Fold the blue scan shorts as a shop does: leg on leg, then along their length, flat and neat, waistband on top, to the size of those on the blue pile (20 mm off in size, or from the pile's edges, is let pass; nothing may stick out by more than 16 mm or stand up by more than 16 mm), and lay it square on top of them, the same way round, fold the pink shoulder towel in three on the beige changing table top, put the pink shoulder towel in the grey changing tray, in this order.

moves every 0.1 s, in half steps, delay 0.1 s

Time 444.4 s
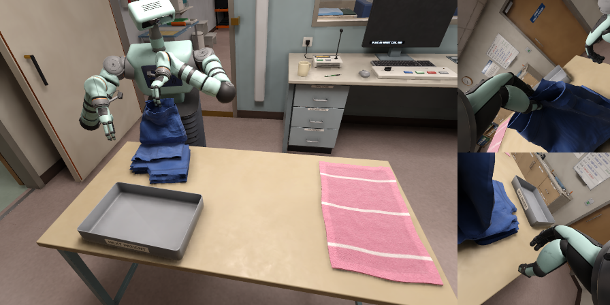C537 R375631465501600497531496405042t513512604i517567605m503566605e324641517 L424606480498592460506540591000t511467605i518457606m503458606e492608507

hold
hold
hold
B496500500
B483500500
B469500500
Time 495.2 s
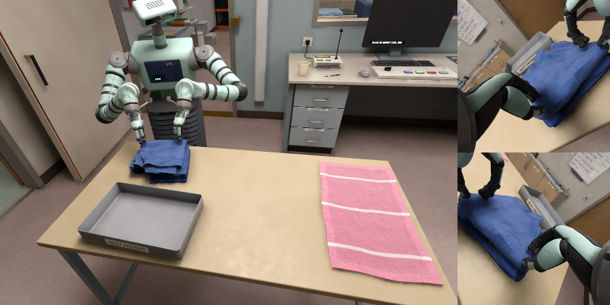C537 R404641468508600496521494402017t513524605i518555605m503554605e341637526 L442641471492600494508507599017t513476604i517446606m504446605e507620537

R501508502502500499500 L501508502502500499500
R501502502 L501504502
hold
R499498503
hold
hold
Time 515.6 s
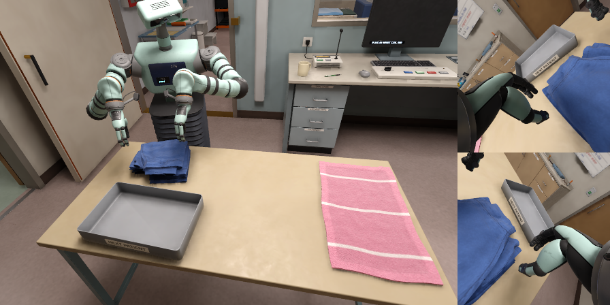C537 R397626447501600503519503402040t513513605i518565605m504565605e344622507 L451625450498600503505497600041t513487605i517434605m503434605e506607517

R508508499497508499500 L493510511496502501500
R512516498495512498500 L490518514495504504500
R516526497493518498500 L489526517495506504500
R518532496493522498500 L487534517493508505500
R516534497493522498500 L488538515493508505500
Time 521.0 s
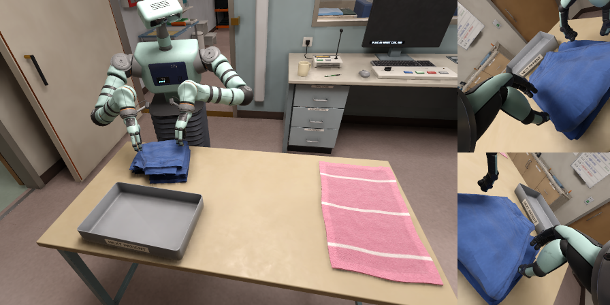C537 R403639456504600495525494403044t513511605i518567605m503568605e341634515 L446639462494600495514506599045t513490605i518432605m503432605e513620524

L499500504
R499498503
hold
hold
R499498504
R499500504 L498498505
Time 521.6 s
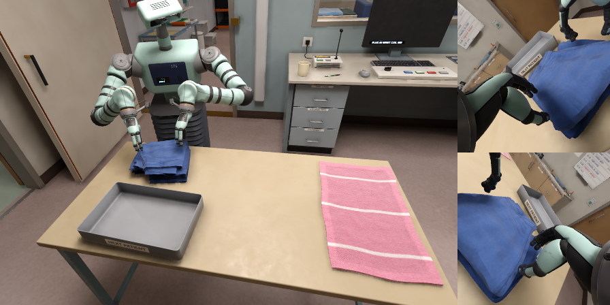C537 R404639457505600496527495404044t513511605i518567605m503568605e341635515 L446639462494600495514506599045t513490605i518432605m503432605e513620524

R498502507 L497502510
R498504511 L498504511
R498506513 L498508511501502497500
R498510513 L498510511
R498512511 L497512510500500500500
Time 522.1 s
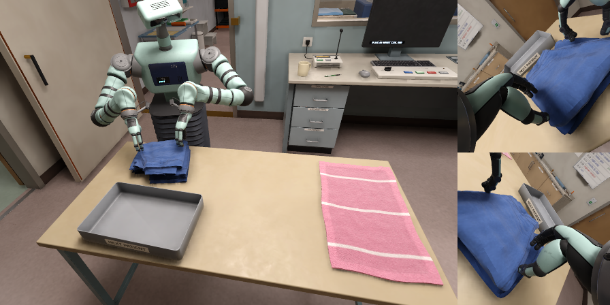C537 R403641459505600496527495404044t513511605i518567605m503568605e340636516 L446641464495600496515505599045t513490605i518432605m503432605e513621525

R498514507 L498514507
R499516504 L499516504
R499518504 L501518502
R499516504 L499516503
R501514504 L499514503
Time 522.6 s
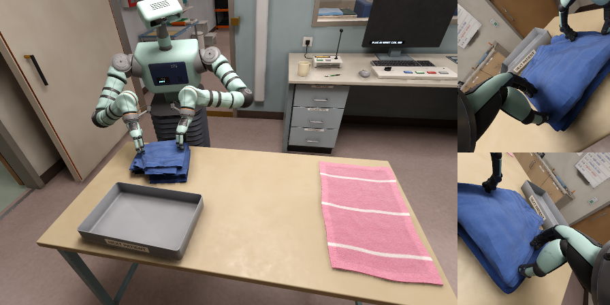C537 R403647460504600496527495404044t513511604i518567605m503568605e339639519 L445647465495600496515505599045t512490605i518432605m503432605e514624526

R501512502 L501514502
R499510503 L501512504t500499500
R499506503 L501506502
R499504503 L500502500
Rm500499500 L501502502
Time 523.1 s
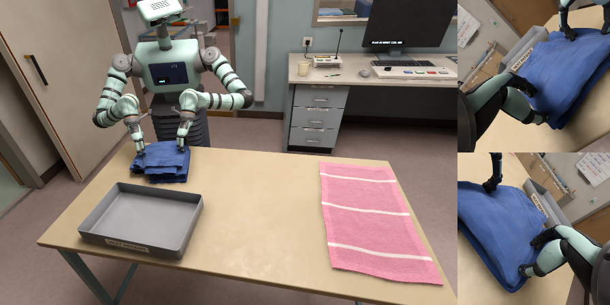C537 R403650461505600496527495404044t513511604i518567605m503568605e338641520 L445650465494600496515505599044t513489605i518432605m503432605e513626528

R500500500
hold
hold
Lm501500500
Ri500500501
hold
Rt501499500
Ri500501500
Lt500501499
Rt500499500 Lm499500500
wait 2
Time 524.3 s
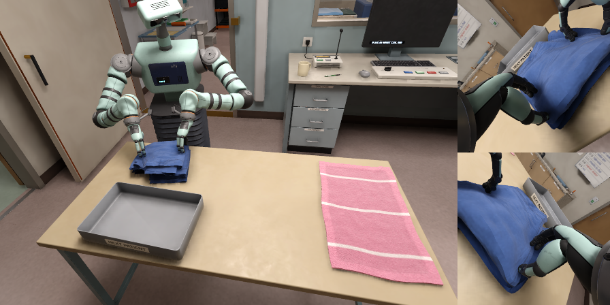C537 R403650461505600496527495404044t513511604i518567606m503568605e338641520 L446650465494600496515505599044t513489604i518432605m504432605e514626528

hold
R499496503t500497500i500504499m500502500 L498496501t500503501i500498500m500497500
R499492503t500496500 L498490501i500497500
R501484502i500504499m500502500 L501484502t500503501m500497500
R501476502i500503500 L501476502
R501468502i500501500 L499468503m500500501
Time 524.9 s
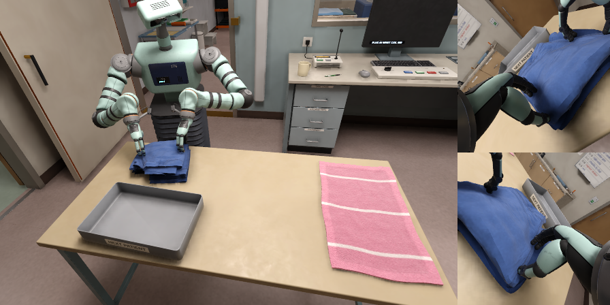C537 R403648461504600496527495404049t513508604i518571605m503569605e339640519 L446648465495600496515505599050t512492605i518430605m503430605e513626527

R499462503t501500500i500499500 L501460502m500501500
R497460503t500501500 L501458502t500499500i500501500m500501500
R494460502 L503460501t500492500i500505500m500502500
R494466502i500499501 L504466501t500499500i500501500m501500500
R494472502 L506474500m500499500
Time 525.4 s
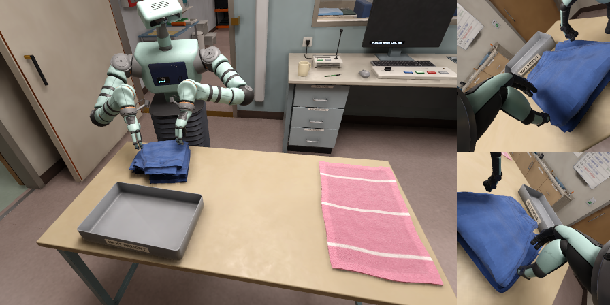C537 R402638461504600496527495404050t513508604i518571605m503570605e339636516 L446638465495600496515505599045t513489605i518432605m503431605e514620525

R494480502 L504480501i500498500m500499500
R496488501 L503486501
hold
R499496503
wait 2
R500496500t500505500i500496500m500495500 Lt500495500i500505500m500505500
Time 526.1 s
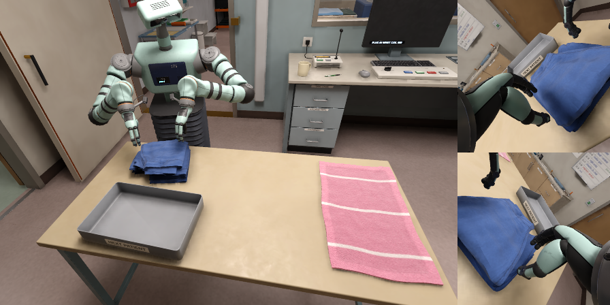C537 R401635460504600496527495404049t513508604i518570606m503570605e339633515 L447635465495600496515505599049t512491605i518431605m503430605e514617524

R502496495 L497498503500502500500
R506496487t500505500i500496500m500495500 L493498505500508500500i500505500m500505500
R511496482t500504500i500495500m500495500 L490496508500512500500t500496500i500505500m500505500
R512496475t500504500i500495500 L488496508501516502500t500496500i500504500m500505500
R515496469497498499500t499500500i500498500m500499500 L486498509501518502500t500496500i500503500
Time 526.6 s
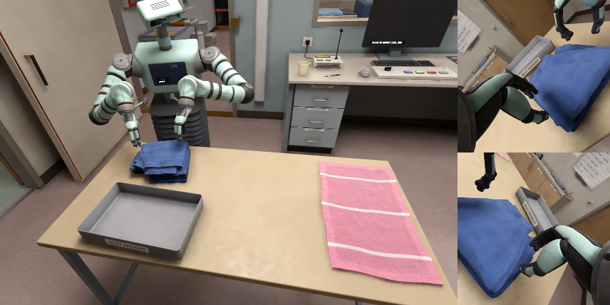C537 R403635457504600496527495404039t513513604i518565606m503564605e341632513 L446635465494600496520505598038t513487605i518436605m504436605e514618524

R518496466t500510498i500493498m500497499 L483500512498522501500t500495499i500503499m500502499
R520496466500498500500t500501500i500499500m500499500 L481498513498524501500t501485497i500510498m500505499
R520496467500496500500t501506499i500495499m500497499 L482498510500524500500t500499500i500500501m500501500
R519496470t500498501i500502501m500501501 L482500510500524500500i500498501m500499501
R520496472i500502500m500501500 L483500512500524500500i500495501
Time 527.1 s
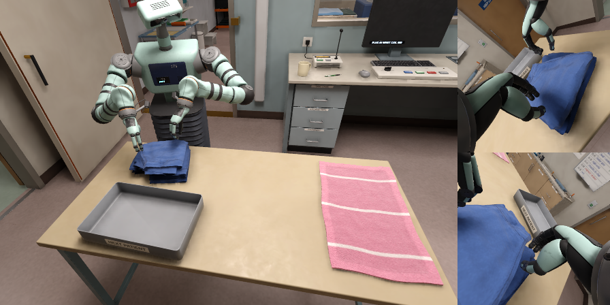C537 R408635448505600496529495404029t513519604i518560605m503561605e347628510 L441636468493600497540505592020t513476603i518444605m504442605e514619525

R520498472 L485502512500524500500m500499500
R521504474 L484506510500524500500
R520510478498498501500 L484512510501524502500
R519518481 L486514509500522500500
R518520483 L487516506500520500500
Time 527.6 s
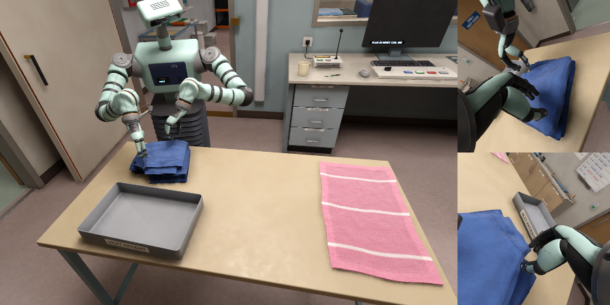C537 R414637439504600496530495405032t512517605i518562605m503562605e353625508 L437638470492600499560505580029t513482605i518439606m504440605e513622525

R512518487 L489514506500518500500
R510516492 L492512507500514500500
R508510497 L494506506500508500500
R502504499 L495502504500504500500
R500498500
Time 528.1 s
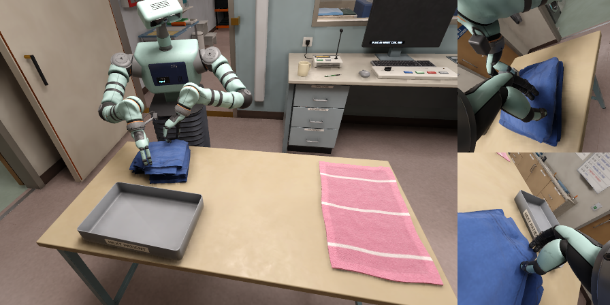C537 R418642436504600496530495405032t512517605i518562605m503562605e357625507 L434642471492600500571505570029t513482605i518439606m504440605e512625526

hold
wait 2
R499498503 L501498502
R499500503 L501500502
R499504503 L499502503500502500500
R499506504 L499504503
